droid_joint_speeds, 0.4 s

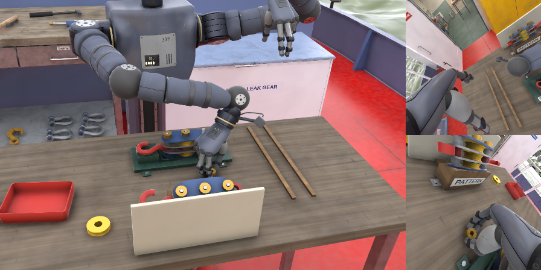R joints 88 -7 -100 71 -112 110 -39, 535 42 17, 0 -1 -100, 42 -91 1, 18, tips 15 29 124, 24 62 126, 5 63 125, -10 43 56, -22 42 51. L joints 123 68 -74 122 95 -101 55, 405 274 331, 0 0 -100, -100 0 0, 96, tips 15 12 123, 23 -106 124, 6 -106 125, -10 -40 66, -21 -39 60. Torso joints 639. Base. Camera 1387 -341 734, -78 32 -54, 35 93 4

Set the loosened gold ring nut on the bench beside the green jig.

[0.00, 0.00, 0.00, 0.00, 0.00, 0.00, 0.00, 0.82, -0.004, -0.036, 0.009, 0.004, 0.021, 0.006, -0.001, 0.017, 0.004, 0.000, 0.000, 0.000, 0.000, 0.000, 0.000, 0.00, 0.00, 0.00, 0.00, 0.00, 0.00, 0.00, 0.00, 0.000, 0.000, 0.000, 0.000, 0.000, 0.000, 0.000, 0.000, 0.000, 0.000, 0.000, 0.000, 0.000, 0.000, 0.000, 0.000, 0.000, 0.000, 0.000]
